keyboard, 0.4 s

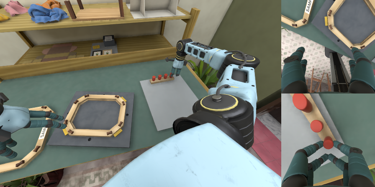R 257 505 583, 0 100 0, 27 0 96, 19, tips 18 -17 131, 19 18 131, -19 6 127, -19 -6 127. L -322 326 92, 0 100 0, 78 0 62, 112, tips 19 66 131, 19 -66 131, -19 -66 131, -19 66 131. Base. Head -39 52. Camera 1428, 0 79 62, 100 0 0

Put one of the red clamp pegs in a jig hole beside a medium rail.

R> r8 x16 thumb 0 1 0 index 0 -2 -1 middle 0 0 1 ring 0 0 1
